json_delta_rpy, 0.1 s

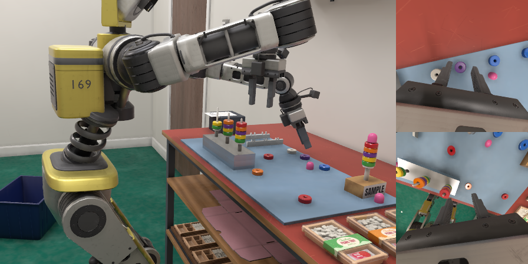R 412 -123 211, 2 3 -100, 49 -87 -1, 44. L 623 -89 64, 38 -21 -90, -49 -87 0, 44. Base. Camera -208 -993 386, 43 87 -25, 90 -43 4

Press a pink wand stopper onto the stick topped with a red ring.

{"right": {"position": {"x": 11.0, "y": -20.8, "z": -0.4}, "rotation": {"roll": 0.3, "pitch": -0.5, "yaw": 2.2}}}
